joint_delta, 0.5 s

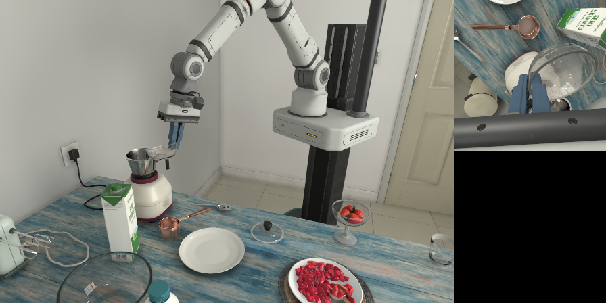R joints -3 41 88 -4 38 -86, 712 28 266, 24 -3 -97, 97 5 23, 5. Torso joints 527. Camera 1085 751 586, -57 -72 -39, -79 62 1

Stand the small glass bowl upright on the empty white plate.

R356562523203478771495
